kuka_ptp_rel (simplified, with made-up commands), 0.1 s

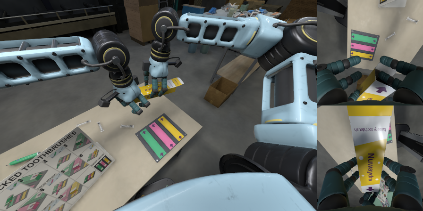R joints 120 45 -102 107 -65 83 58, 448 -121 1269, 5 18 -98, -100 -4 -5, 46, tips 19 -31 131, 19 31 131, -19 31 131, -19 -31 131. L joints 116 16 -98 101 -69 81 114, 406 -24 1240, 6 -6 -100, 85 53 2, 34, tips 19 25 110, 19 -25 109, -19 -25 109, -19 25 109. Torso joints 870. Base. Head -20 50. Camera 129 -27 1565, 60 -22 -77, -34 -94 0

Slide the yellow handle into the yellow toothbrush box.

R: PTP_REL {A1 0.03, A2 -0.07, A3 0.01, A4 0.03, A5 0.01, A6 0.00, A7 0.10}
R: GRIP(31.0)
L: PTP_REL {A1 0.03, A2 0.12, A3 0.01, A4 0.15, A5 0.00, A6 -0.02, A7 0.03}
L: GRIP(34.5)
SET_base({forward 13.3, left -19.2, turn_left -2.34})
